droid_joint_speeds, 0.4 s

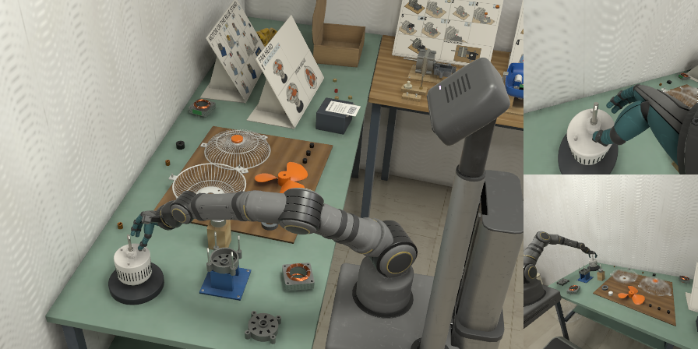R joints -31 50 -45 77 33 19 50, 701 0 158, 44 32 -84, 59 -81 0, 47, tips 12 10 105, 18 69 106, 4 69 105. Torso joints 534. Base. Camera 85 1170 1297, 19 -79 -59, -97 -23 -1

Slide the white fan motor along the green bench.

[0.04, 0.23, 0.01, -0.21, 0.03, 0.01, 0.11, 0.42, 0.000, 0.000, 0.000, 0.000, 0.000, 0.000, 0.000, 0.000, 0.000, 0.000, 0.000, 0.000, 0.000]
